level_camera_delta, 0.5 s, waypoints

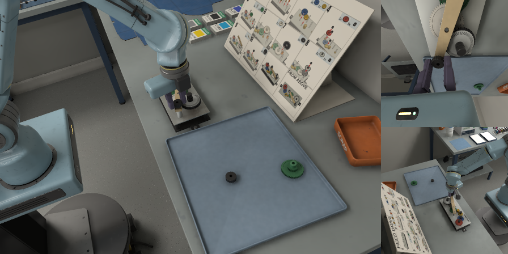R -87 503 569, 0 100 0, 87 0 50, 23. Base. Camera 589, -9 73 68, 99 12 0

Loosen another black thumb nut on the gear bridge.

R489500505499366500490 B500500500
